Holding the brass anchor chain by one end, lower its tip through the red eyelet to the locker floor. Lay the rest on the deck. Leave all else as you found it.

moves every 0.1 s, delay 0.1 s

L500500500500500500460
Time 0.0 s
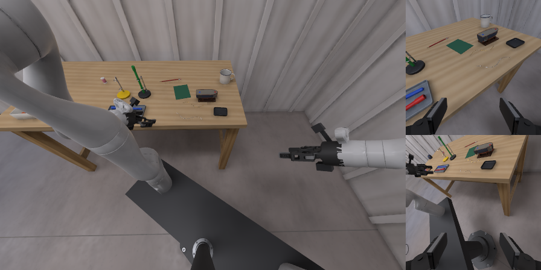C555 R576614311440570539579543544086e593513224 L429629372539564566582508444086e436512298

L503501506498501501460
L508502515495502503460
L512503522494503504500
L515504526494503505461
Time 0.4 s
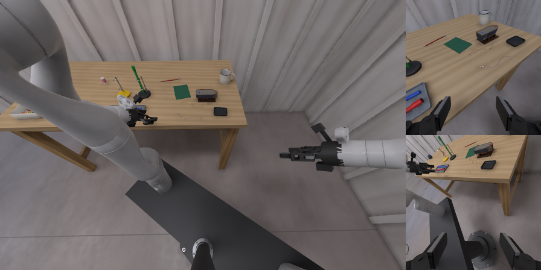C555 R576614311440570539579543544085e593513224 L432630377539569561580507441062e439512299

L516504529493502505500
L516504527494502505500
L513504525495502505500
L512503523495502504500e490501509
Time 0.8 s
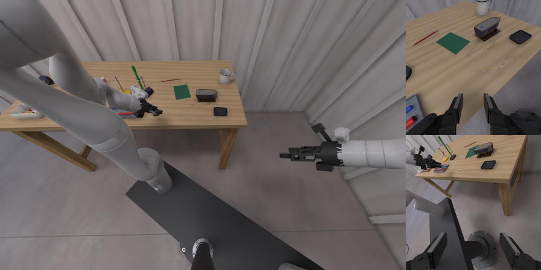C555 R576614311440570539579543544085e593513224 L439632389536577552577507437037e436512301

L512503523495502504500e490501513
L512503522496502504500e489502515
L512504522496502503500e489502518
L512504522495502503500e491503521
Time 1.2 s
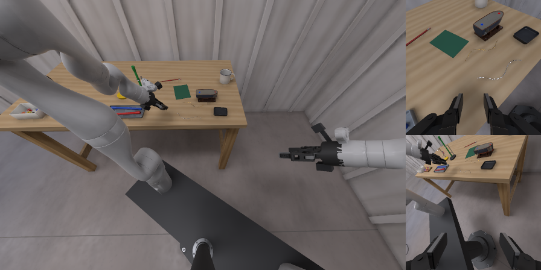C555 R576614311440570539579543544085e592513224 L444634399533583545575506434037e430513308

L512504522495502504500e494503523
L512505522495502504500e498503526
L513506524495502504500e501504530
L514507525495502505500e502505532
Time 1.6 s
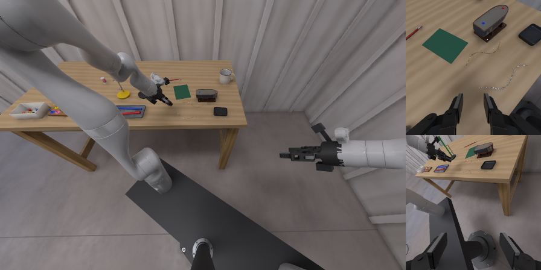C555 R576614311440570539579543544085e593513224 L450637410530588537572504431037e428515321

L515507525494503505500e503507534
L516510528493503505500
L518513532492503505500
L518517532492503505500
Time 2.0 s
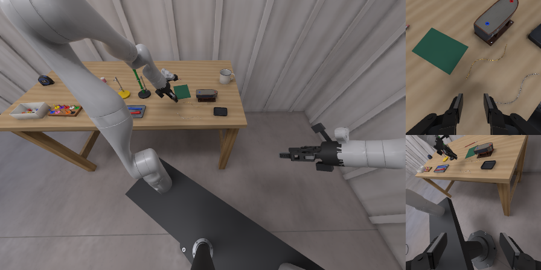C555 R576614311440570539579543544085e592513224 L457641422525593526569502427037e430519339

L517521530493503505500
L514522523495502504500
L509519514
L503511505
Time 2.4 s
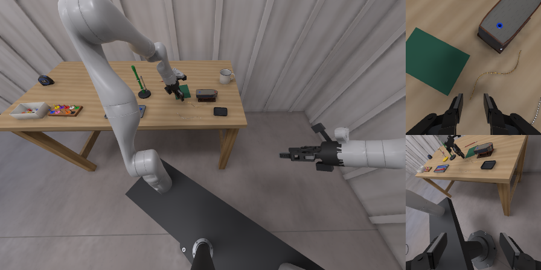C555 R576614311440570539579543544085e593513224 L463650432521596517566499425037e434527356

L501504501
hold
L500500500
hold
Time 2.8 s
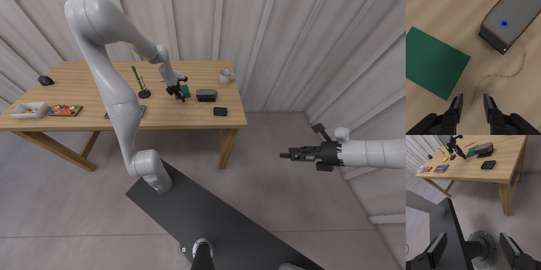C555 R576614311440570539579543544085e593513224 L463651433521596518567500425037e434527356

L500501500
L499503500
L499505500500501500477
L499506499
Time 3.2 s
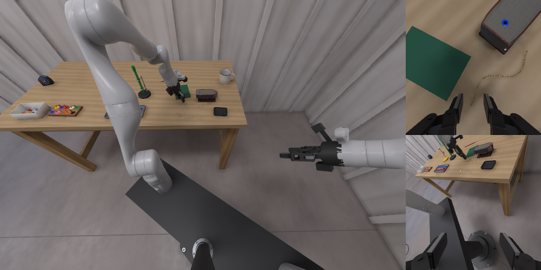C555 R576614311440570539579543544085e593513224 L463653433521596518566500425037e434528357

L500505500
L500505500
L499506500
L500506499
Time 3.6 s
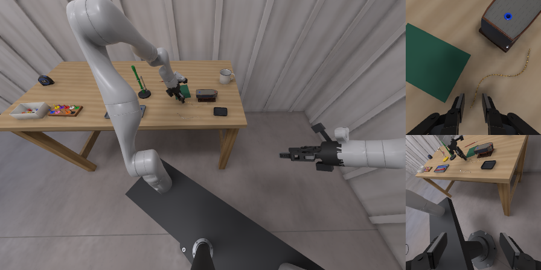C555 R576614311440570539579543544085e593513224 L463655433521596518566500425018e433528358

L500505500
L500505500
L500506500
L500506500
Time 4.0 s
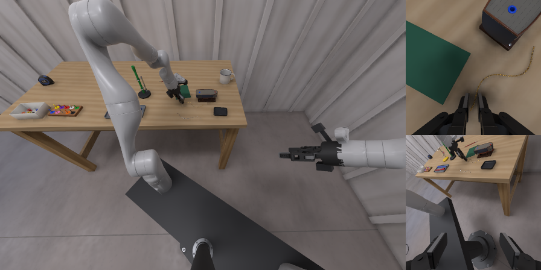C555 R576614311440570539579543544085e593513224 L463657433521596518566500425014e433529359

L500506500
L500500500
hold
hold
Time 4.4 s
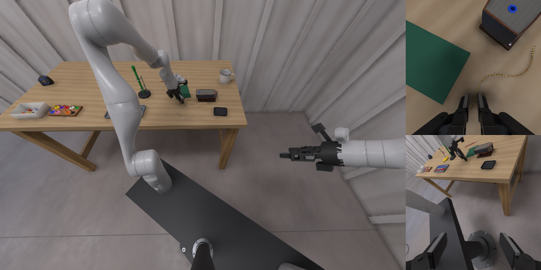C555 R576614311440570539579543544085e593513224 L463657433521596518566500425014e433529359

hold
hold
hold
hold
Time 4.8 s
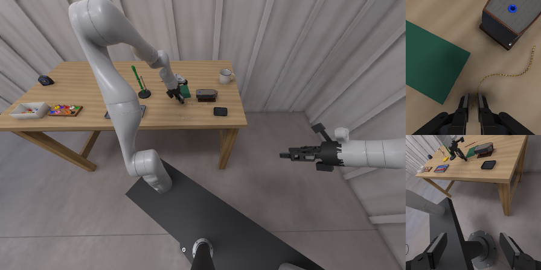C555 R576614311440570539579543544085e593513224 L463657433521596518566500425014e433529359

L500501500500500500486
hold
hold
hold
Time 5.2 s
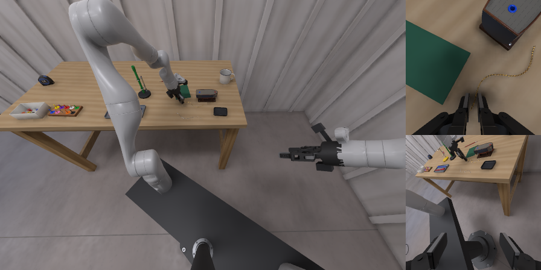C555 R576614311440570539579543544085e593513224 L463657433521596518566500425002e433529359

hold
hold
hold
hold
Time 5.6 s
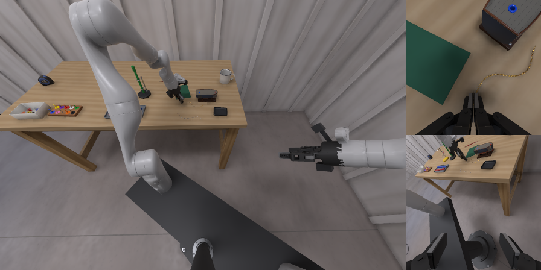C555 R576614311440570539579543544085e593513224 L463657433521596518566500425001e433529359

L507493499
L515485498
L525474497501500500500
L529469495501501501500
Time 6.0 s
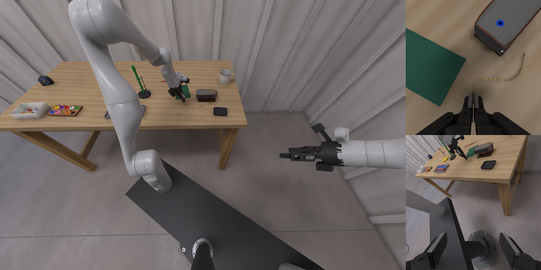C555 R576614311440570539579543544085e593513224 L469651431521596518566500425001e437526356

L532466495502502501500
L533466495503502501500
L532466495503502501500
L534465495503503501500
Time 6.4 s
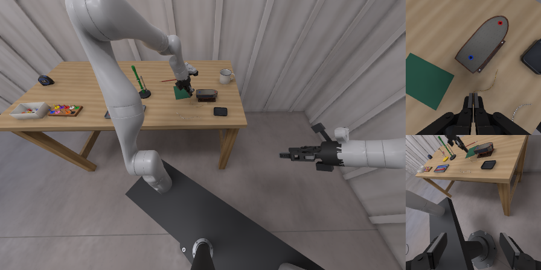C555 R576614311440570539579543544085e593513224 L483635429520596522564504423001e444521346

L531465495503503501500
L529466495503503501500
L525465496503503501500
L522466496502503501500
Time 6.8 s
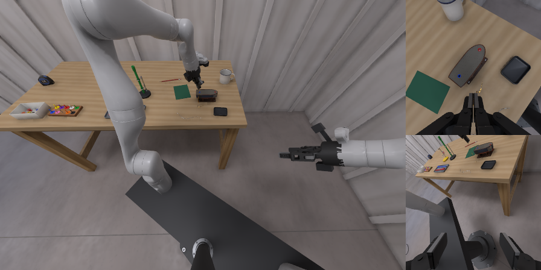C555 R576614311440570539579543544085e593513224 L496620427519595525560509421001e449518339

L515466498503502501500
L510466499503502501500
L507466502503503501500
L508467505503503501500
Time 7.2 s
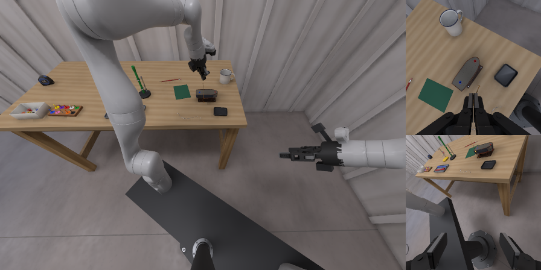C555 R576614311440570539579543544085e593513224 L501604427519594529557514419001e450517334

L511470510503503501500
L517473514503503501500
L522482519502503501500
L524488522502502501500
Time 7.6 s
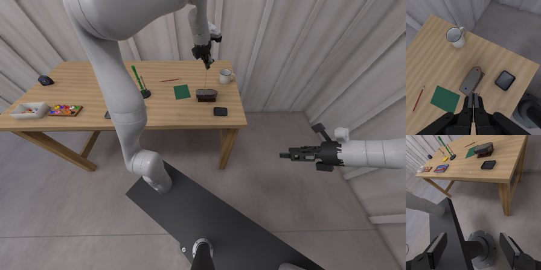C555 R576614311440570539579543544085e593513224 L508592432519593533553518417001e453518338

L525495522502501501500
L524499521502501501500
L520501518
L515501514
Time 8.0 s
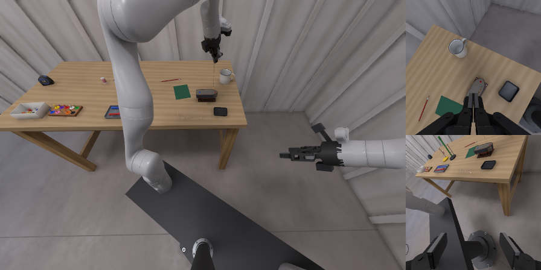C555 R576614311440570539579543544085e593513224 L518591441518592534551521417001e461523349

L510500508
L507501505
L503500503
hold
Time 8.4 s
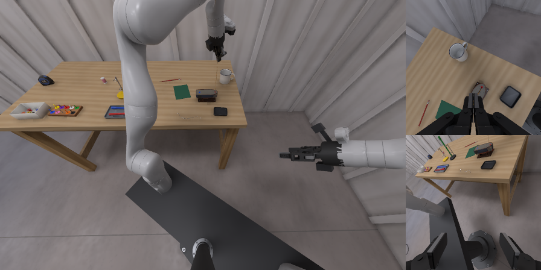C555 R576614311440570539579543544085e593513224 L522591444518592534551521417001e463525352

hold
hold
hold
L500500500
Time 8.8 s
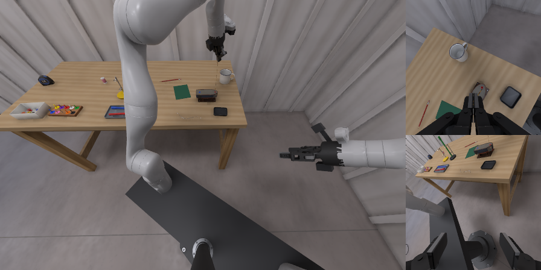C555 R576614311440570539579543544085e593513224 L522591444518592534551521417001e463525352

hold
hold
hold
hold
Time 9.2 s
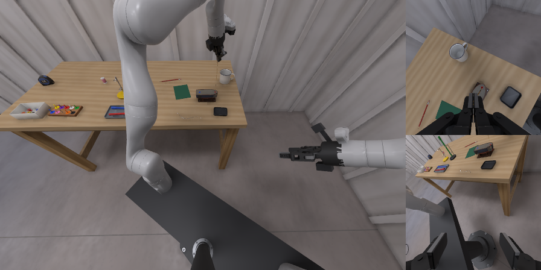C555 R576614311440570539579543544085e593513224 L522591444518592534551521417001e463525351

hold
hold
hold
hold
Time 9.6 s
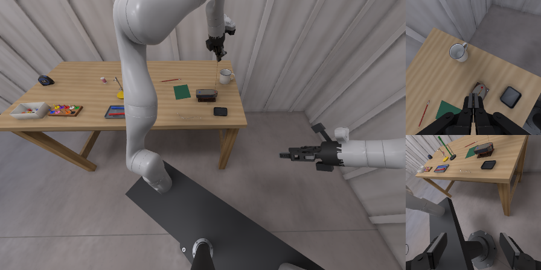C555 R576614311440570539579543544085e593513224 L522591444518592534551521417001e463525351

hold
hold
hold
hold
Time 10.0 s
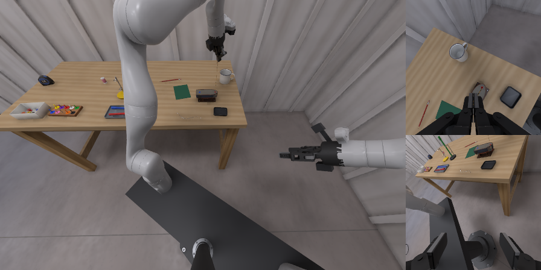C555 R576614311440570539579543544085e593513224 L522591444518592534551521417001e463525351

hold
L500503501
L501506501
L501507501
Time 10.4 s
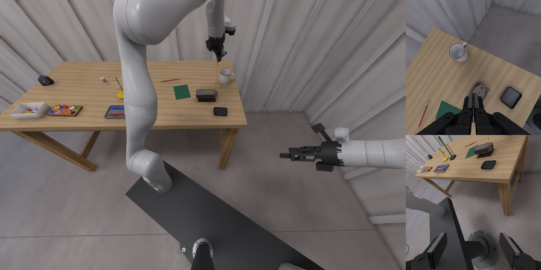C555 R576614311440570539579543544085e593513224 L522592444518592534551521417001e463525352

L500506501
L500505500
L500505501
L500506501
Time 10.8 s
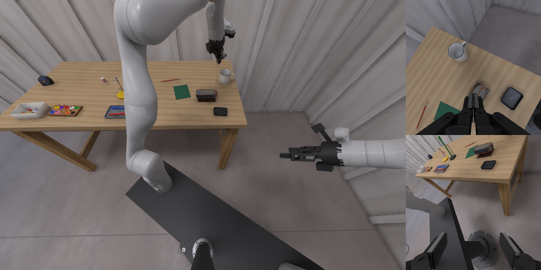C555 R576614311440570539579543544085e593513224 L522595445518592534551521417001e463526352

L500509500
L500512500
L500512500
L500510500
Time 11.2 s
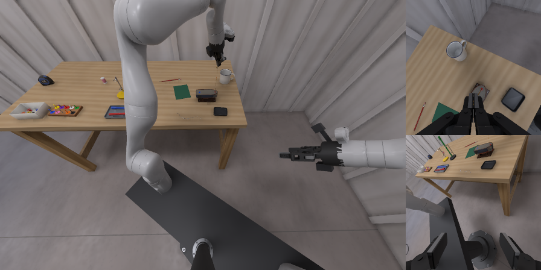C555 R576614311440570539579543544085e593513224 L522600445518592534551521417001e463526352

L500507500
hold
L500501499
hold
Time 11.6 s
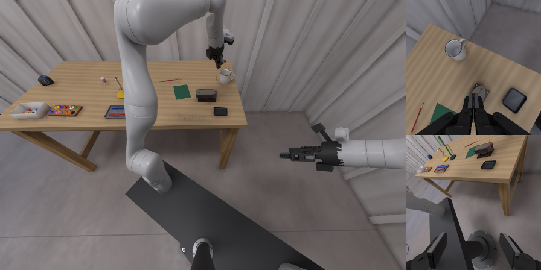C555 R576614311440570539579543544085e593513224 L522602445518592534552521417001e463526352

L500500500
hold
L500503500
L500508500
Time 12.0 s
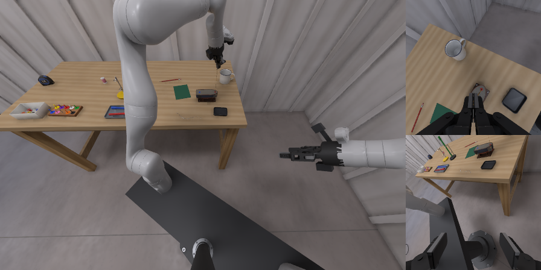C555 R576614311440570539579543544085e593513224 L522602444518592534551521417001e463526352

L500512500
L500514500
L495515499500500499500
L488514496
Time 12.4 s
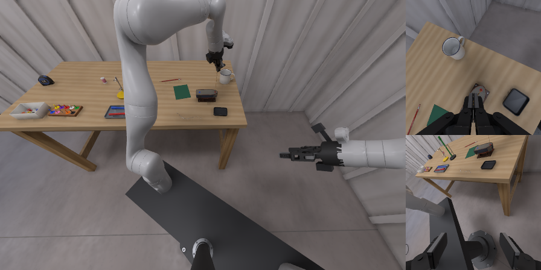C555 R576614311440570539579543544085e593513224 L521608444519592534551520417001e462526352

L481514494499501498500
L477515492498501497500
L475518493498500497500
L479517495498501497500
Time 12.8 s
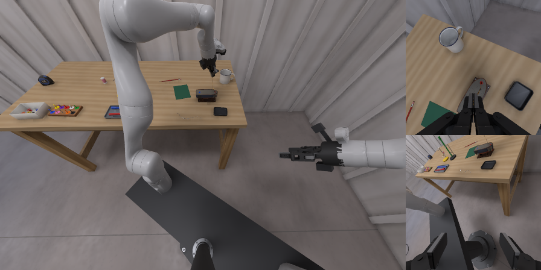C555 R576614311440570539579543544085e593513224 L512615442522592532552517416001e455523350

L482517497498501497500
L482517498498501497500
L484517499498501497500
L485518500497501497500
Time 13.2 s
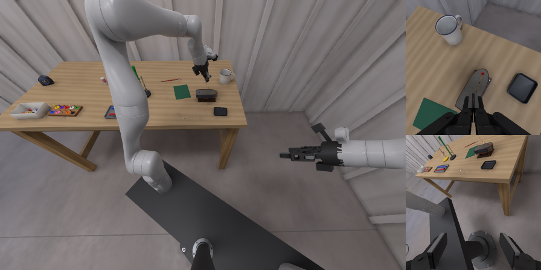C555 R576614311440570539579543544085e593513224 L504623441527592529551513415001e449523351

L486518504497500497500
L489518508498500497500
L496517511498501496500
L501518512498501497500
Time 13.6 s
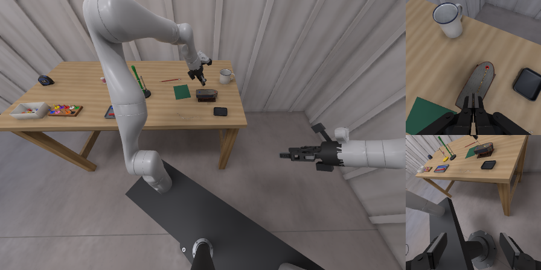C555 R576614311440570539579543544085e593513224 L500631444531591526551507414001e444527357

L505518510498501497500
L510517506498501497500
L509514504499500497500
L510513501499500498500
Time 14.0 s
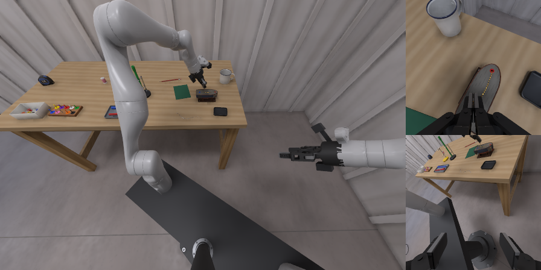C555 R576614311440570539579543544085e593513224 L503638447536591523550502413001e444532364

L506510500499500499500
L505507500499501499500
L502503500
L501501500500500499500
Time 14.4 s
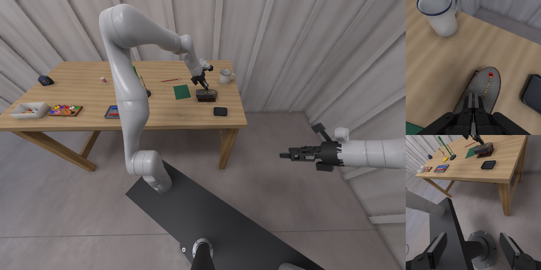C555 R576614311440570539579543544085e593513224 L506641447537590521549500413001e444534367

hold
hold
hold
L500499500500500500519
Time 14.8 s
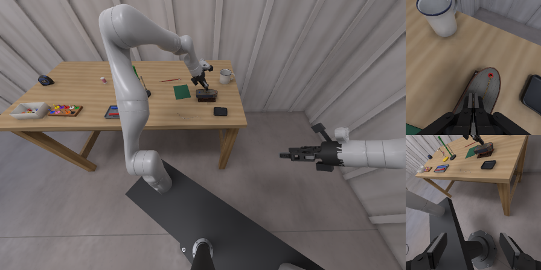C555 R576614311440570539579543544085e593513224 L506642447538590521549500413001e444534367

hold
hold
hold
hold
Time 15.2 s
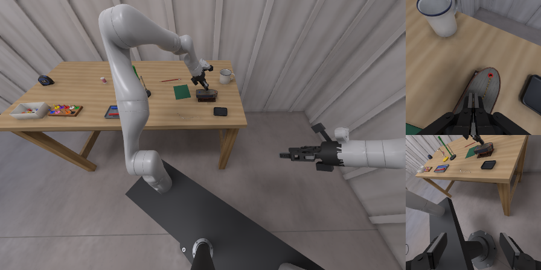C555 R576614311440570539579543544085e593513224 L506641447538590521549500413009e444534367

hold
hold
hold
L499497500500500500525
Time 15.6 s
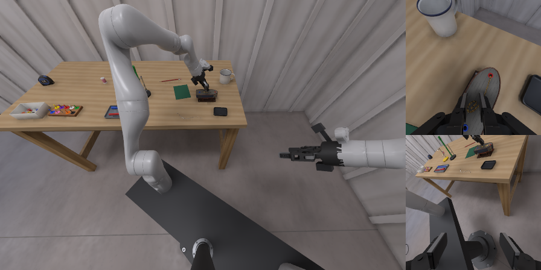C555 R576614311440570539579543544085e593513224 L506641447538590521549500413020e444534367

L498488499
L495477498
L490467494
L484463490
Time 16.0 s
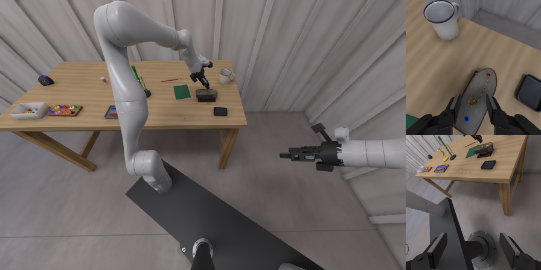C555 R576614311440570539579543544085e593513224 L503632445537590521549500413045e442530362

L480463488
L480471488
L483481491
L490489494
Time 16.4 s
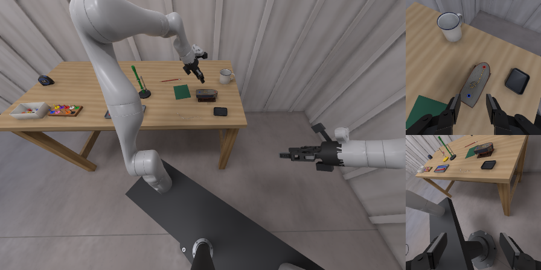C555 R576614311440570539579543544085e593513224 L495619441538590522549500413045e438524352

L496496497
L499499499
hold
hold
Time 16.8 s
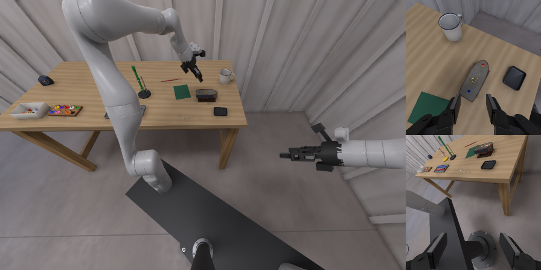C555 R576614311440570539579543544085e593513224 L494617440538590521549500413045e438524351

hold
hold
hold
hold
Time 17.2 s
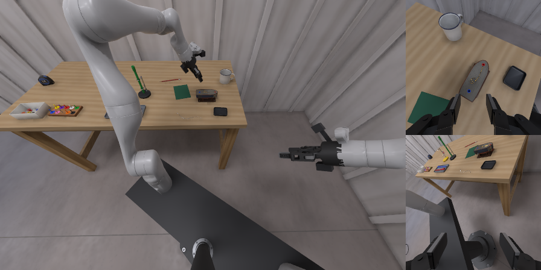C555 R576614311440570539579543544085e593513224 L494618440538590521549500413045e438524352

hold
hold
hold
hold
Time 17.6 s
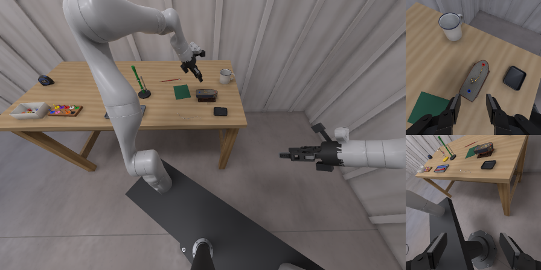C555 R576614311440570539579543544085e593513224 L494618440538590521549500413045e438524352

hold
hold
hold
hold
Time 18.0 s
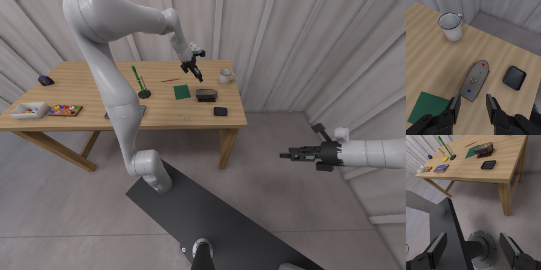C555 R576614311440570539579543544085e593513224 L494618440538590521549500413045e438524352

done
